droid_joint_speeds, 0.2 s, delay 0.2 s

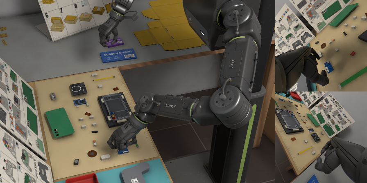R joints 95 86 -123 135 41 -41 48, 389 -268 128, 0 0 -100, 93 36 0, 7, tips 15 25 91, 15 54 91, 6 36 62, -8 34 55, -18 33 50. L joints 58 59 -94 113 20 -56 82, 477 229 28, 0 0 -100, -100 -4 0, 24, tips 13 -14 90, 13 -65 91, 5 -36 62, -8 -34 56, -18 -33 50. Torso joints 817. Base. Camera 749 1248 1084, -24 -75 -61, -95 31 0

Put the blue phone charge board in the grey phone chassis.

[0.00, 0.00, 0.00, 0.00, 0.00, 0.00, 0.00, 0.91, 0.000, 0.000, 0.000, 0.000, 0.000, 0.000, 0.000, 0.000, 0.000, 0.000, 0.000, 0.000, 0.000, 0.000, 0.000, -0.12, -0.12, 0.00, -0.14, -0.13, 0.04, 0.08, 0.70, 0.000, 0.000, 0.000, 0.000, 0.000, 0.000, 0.000, 0.000, 0.000, 0.000, 0.000, 0.000, 0.000, 0.000, 0.000, 0.000, 0.000, 0.000, 0.00]
